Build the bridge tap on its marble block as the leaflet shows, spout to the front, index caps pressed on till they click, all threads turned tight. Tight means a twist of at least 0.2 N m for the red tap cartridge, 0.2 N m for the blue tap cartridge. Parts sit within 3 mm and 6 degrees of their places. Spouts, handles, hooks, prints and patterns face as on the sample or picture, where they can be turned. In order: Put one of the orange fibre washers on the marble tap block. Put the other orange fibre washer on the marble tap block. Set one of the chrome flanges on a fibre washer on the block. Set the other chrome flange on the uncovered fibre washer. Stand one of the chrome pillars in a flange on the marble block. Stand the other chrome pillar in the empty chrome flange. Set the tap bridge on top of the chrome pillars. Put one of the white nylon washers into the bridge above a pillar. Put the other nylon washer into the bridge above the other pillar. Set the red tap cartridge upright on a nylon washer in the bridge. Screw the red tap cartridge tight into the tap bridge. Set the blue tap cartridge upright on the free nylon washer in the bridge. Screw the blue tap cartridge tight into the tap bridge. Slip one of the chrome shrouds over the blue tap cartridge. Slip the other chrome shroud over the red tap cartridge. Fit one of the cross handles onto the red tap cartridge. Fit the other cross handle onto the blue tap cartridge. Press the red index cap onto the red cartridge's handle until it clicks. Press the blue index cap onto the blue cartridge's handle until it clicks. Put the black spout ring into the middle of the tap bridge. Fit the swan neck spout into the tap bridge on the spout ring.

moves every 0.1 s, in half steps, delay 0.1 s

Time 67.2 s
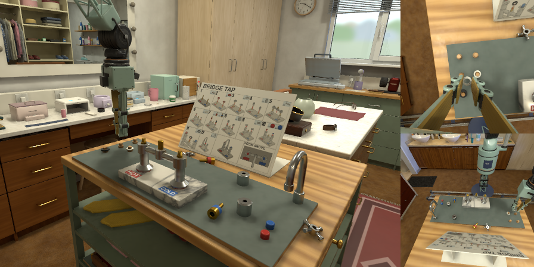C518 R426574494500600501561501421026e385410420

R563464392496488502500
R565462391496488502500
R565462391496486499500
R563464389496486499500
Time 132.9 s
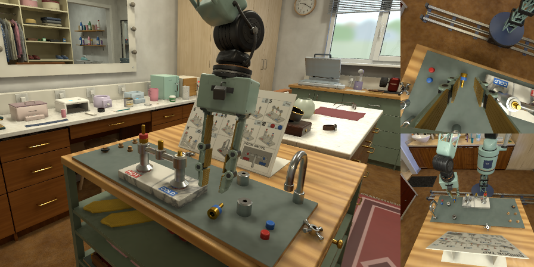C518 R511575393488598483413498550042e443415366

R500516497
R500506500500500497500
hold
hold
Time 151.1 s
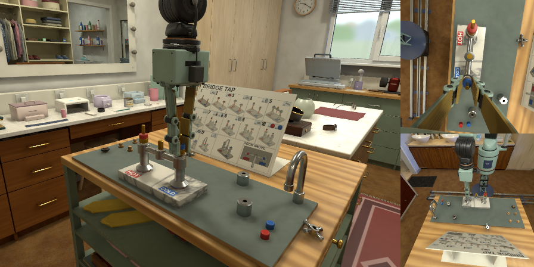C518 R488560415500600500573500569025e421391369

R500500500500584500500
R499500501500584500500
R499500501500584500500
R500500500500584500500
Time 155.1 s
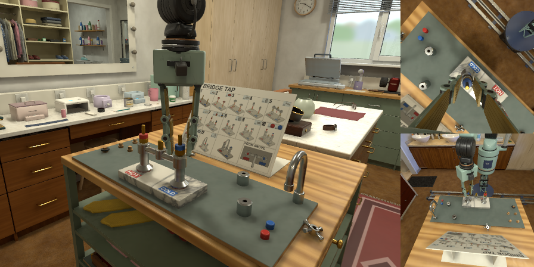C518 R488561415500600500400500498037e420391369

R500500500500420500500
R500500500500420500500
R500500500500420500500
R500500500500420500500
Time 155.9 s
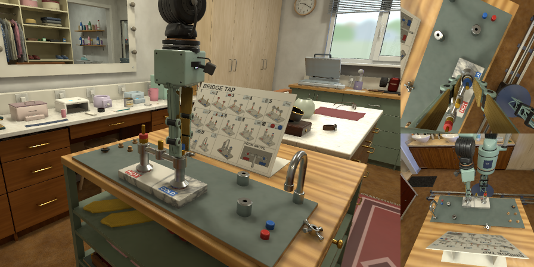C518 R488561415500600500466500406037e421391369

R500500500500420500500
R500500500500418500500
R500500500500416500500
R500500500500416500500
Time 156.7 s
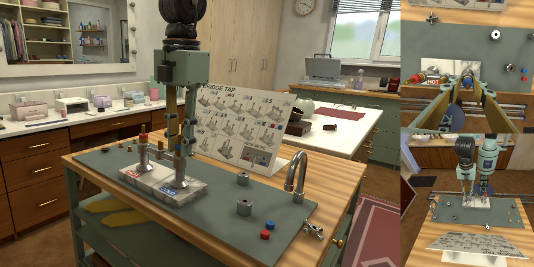C518 R488561415500600500578500437037e421391369

R500500500500416500500
R500500500500418500500
R500500500500416500500
R500500500500416500500
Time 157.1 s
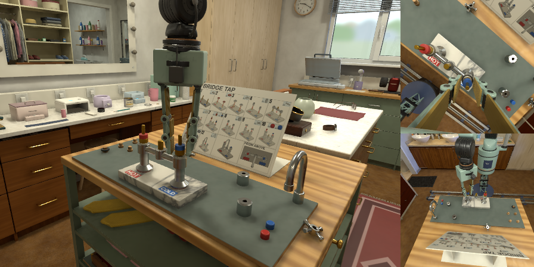C518 R488561415500600500599500486037e421391369

R500500500500416500500
R500500500500416500500
R500500500500416500500
R500500500500418500500
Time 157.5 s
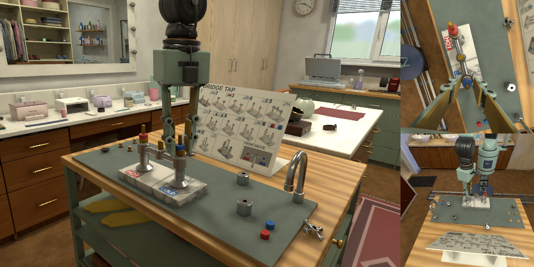C518 R488561415500600500584500554037e421391369

R500500500500418500500
R500500500500416500500
R500500500500416500500
R500500500500416500500
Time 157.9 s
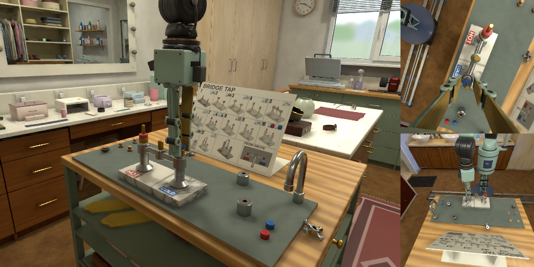C518 R488561415500600499537501593037e421391369

R500500500500416500500
R500500500500416500500
R500500500500422500500
R500500500500452500500
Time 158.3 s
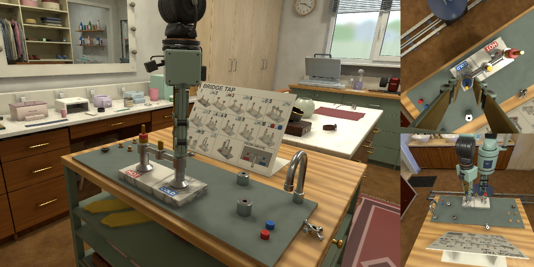C518 R488561415500600499476501597037e420391369

R500500500500482500500
hold
R500500500500502500479
hold
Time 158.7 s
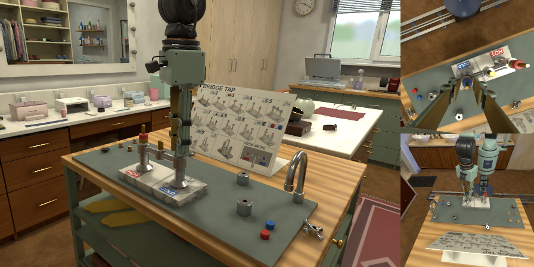C518 R488561415500600499462501592037e420391369

hold
hold
hold
hold
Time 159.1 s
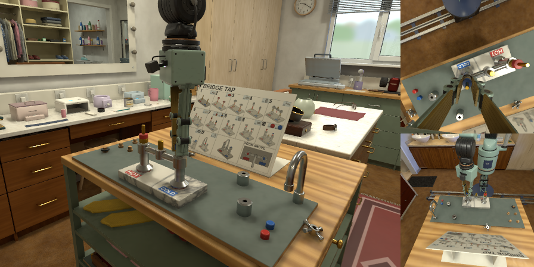C518 R488561415500600499462501593026e420391369

R500500500500534500500
R500500500500568500500
R500500500500584500500
R500500500500584500500
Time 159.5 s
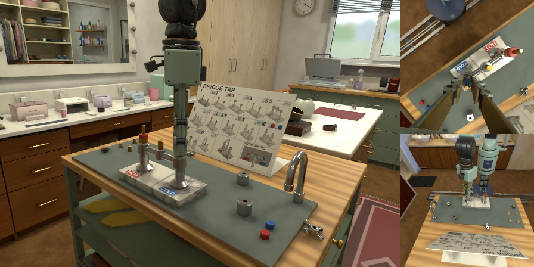C518 R488561415500600499494501600026e420391369

R500500500500584500500
R499500501500584500500
R499500501500584500500
R500500500500584500500
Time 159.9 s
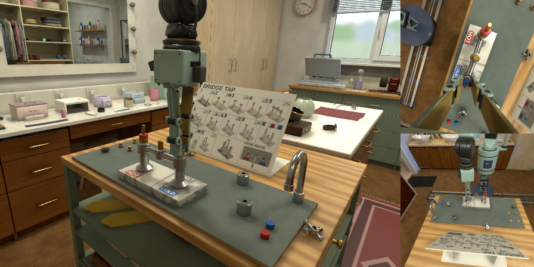C518 R488561415500600499553501585026e421391369

R500500500500584500500
R500500500500584500500
R499500501500584500500
R499500501500584500500
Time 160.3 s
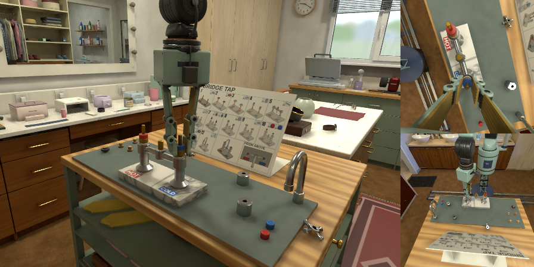C518 R488561415500600500593501537026e421391369

R499500501500584500500
R500500500500584500500
R500500500500582500500
R500500500500582500500
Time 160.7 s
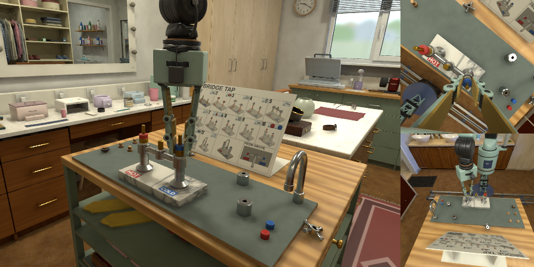C518 R488561415499600500599501484026e421391369

R499500501500584500500
R499500501500584500500
R499500501500584500500
R500500500500584500500
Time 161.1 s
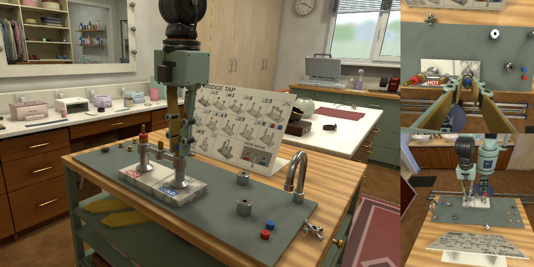C518 R488561415500600500565500424026e421391369

R500500500500584500500
R500500500500584500500
R499500501500584500500
R499500501500584500500
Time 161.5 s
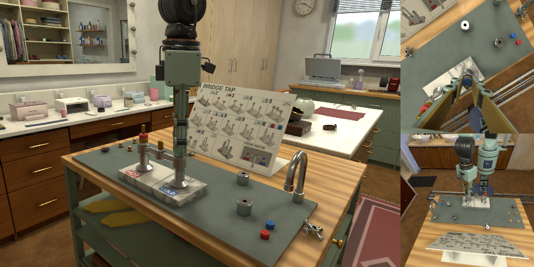C518 R488561415500600501509501400026e421391369

R499500501500584500500
R500500500500584500500
R500500500500584500500
R500500500500584500500
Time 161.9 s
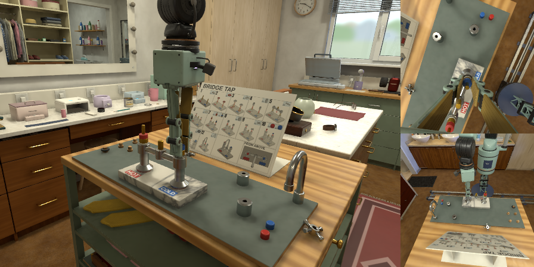C518 R488561415501600500448501414026e420391369

R499500501500582500500
R499500501500584500500
R500500500501584501500
R500500500501584501500
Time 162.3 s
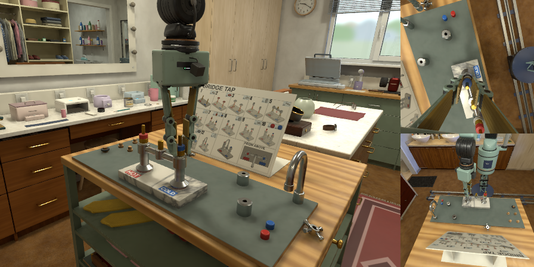C518 R488561415501600500408501461026e420391369

R500500500500584500500
R500500500500584500500
R500500500500584500500
R500500500500584500500
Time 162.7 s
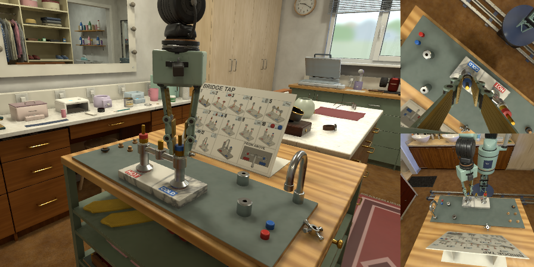C518 R488561415500600500402500522026e420391369

R499500501500582500500
R500500500500564500511
R500500500500532500500
hold
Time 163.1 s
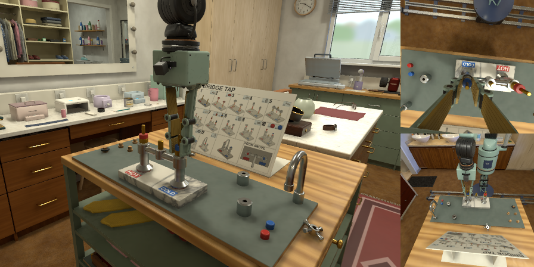C518 R488561415500600499426501567026e421391369

hold
hold
hold
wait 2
R500500500500466500500
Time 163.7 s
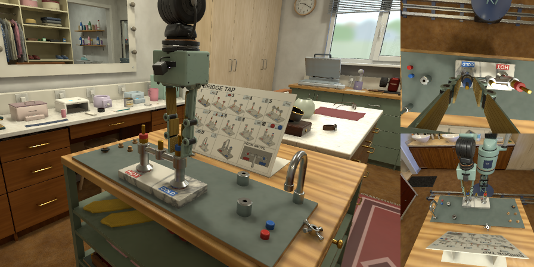C518 R488561415500600500427501568037e421391369

R500500500500430500500
R500500500500416500500
R500500500500418500500
R500500500500418500500
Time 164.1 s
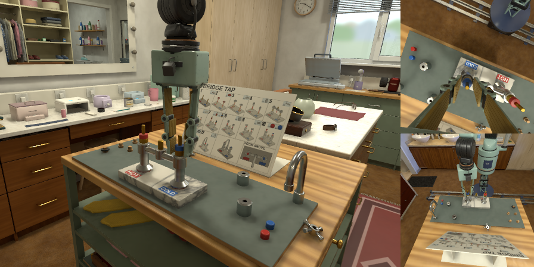C518 R488561415501600500406501534037e420391369

R500500500500418500500
R500500500500420500500
R500500500500420500500
R500500500500420500500
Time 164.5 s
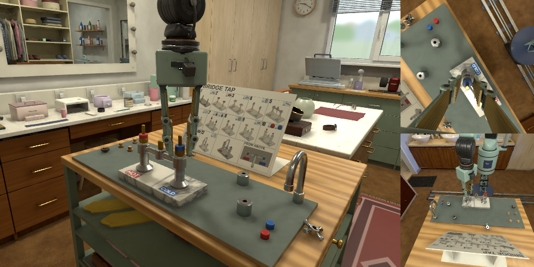C518 R488561415501600500403501474037e420391369

R500500500500420500500
R500500500500420500500
R500500500500420500500
R500500500499420501500
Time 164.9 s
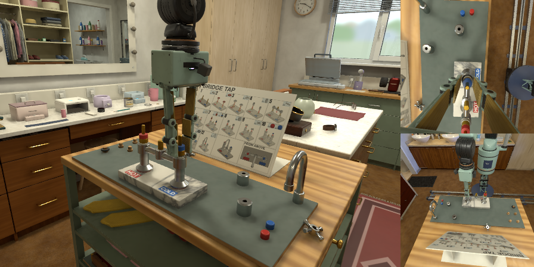C518 R488561415501600500435501424037e420391369

R500500500499420501500
R500500500500420500500
R500500500500418500500
R500500500500418500500
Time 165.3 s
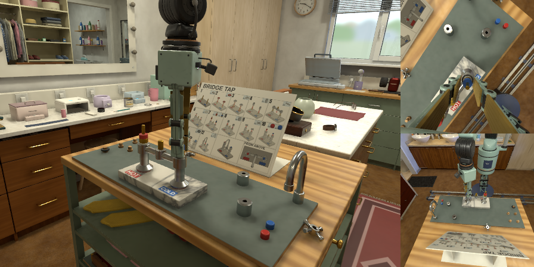C518 R488561415500600500489500401037e421391369

R500502500500416500500
R500500500500416500500
R500500500500416500500
R500500500500416500500
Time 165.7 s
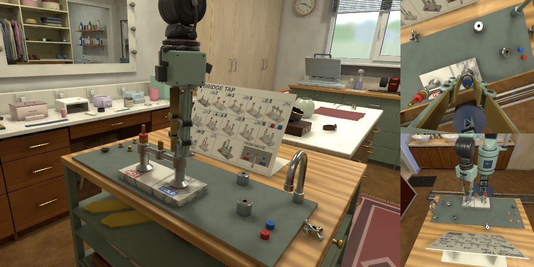C518 R488561415500600500549500413037e421391369

R500500500500416500500
R500500500500416500500
R500500500500416500500
R500500500500416500500
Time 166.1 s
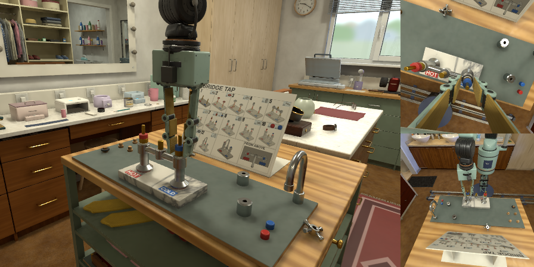C518 R488561415500600500591500458037e421391369

R500500500500416500500
R500500500500416500500
R500500500500416500500
R500500500500418500500
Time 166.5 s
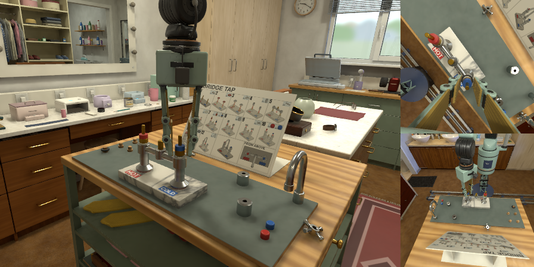C518 R488561415500600500598500519037e421391369

R500500500500418500500
R500500500500416500500
R500500500500416500500
R500500500500416500500
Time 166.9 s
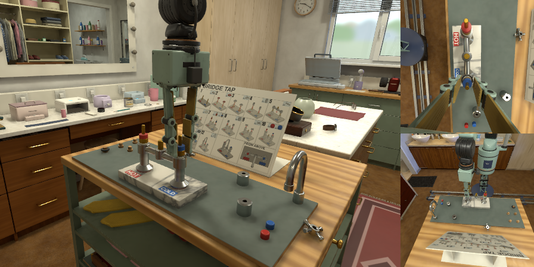C518 R488561415500600500569500573037e421391369

R500500500500416500500
R500500500500416500500
R500500500500416500500
R500500500500416500500
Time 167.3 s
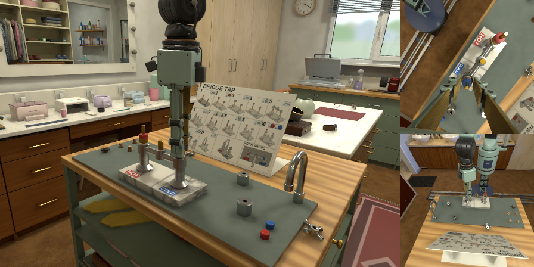C518 R488561415500600500513500599037e421391369

R500500500500424500500
R500500500500452500500
R500500500500482500500
hold
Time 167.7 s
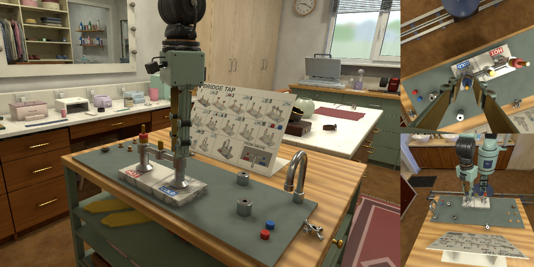C518 R488561415500600500462501593037e421391369

R500502500500502500479
hold
R500500500500500500500
hold
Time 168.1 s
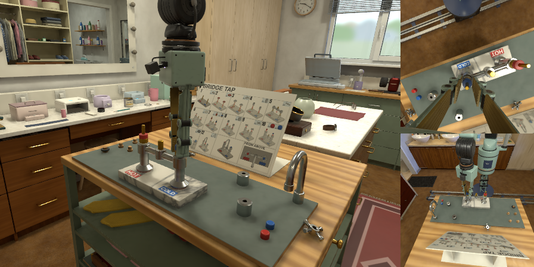C518 R488561415500600500461501592027e421391369

hold
hold
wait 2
R500500500500534500500
R500500500500570500500
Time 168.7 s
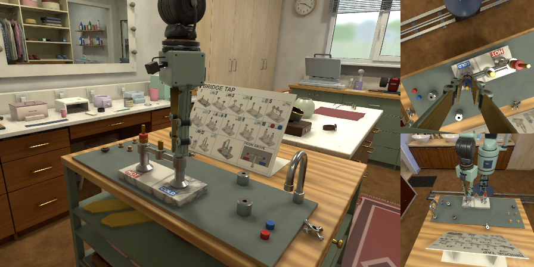C518 R488561415500600500461501592025e421391369

R500500500500584500500
R500500500500584500500
R500500500500584500500
R500500500500584500500
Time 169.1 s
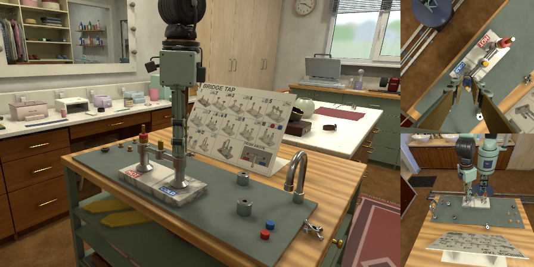C518 R488561415500600500516500599025e421391369

R500500500500584500500
R500500500500584500500
R500500500500584500500
R500500500500584500500
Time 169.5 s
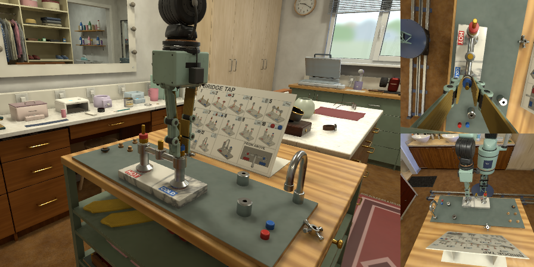C518 R488561415500600500571500571025e421392369

R500500500500584500500
R500500500500584500500
R500500500500584500500
R500500500500584500500
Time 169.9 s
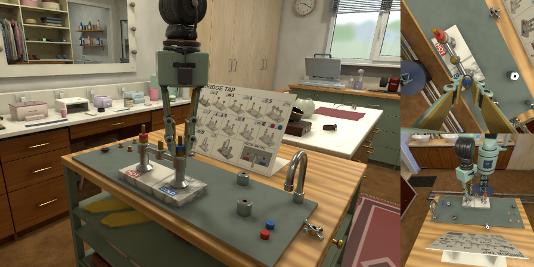C518 R488561415500600500599500516025e421392369

R500500500500584500500
R500500500500584500500
R500500500500584500500
R500500500500584500500
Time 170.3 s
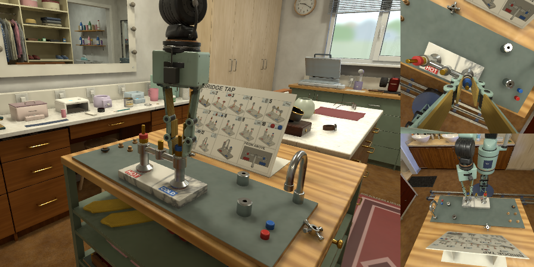C518 R488561415500600500589500455025e421392369

R500500500500584500500
R500500500500584500500
R499500501500582500500
R499500501500580500500
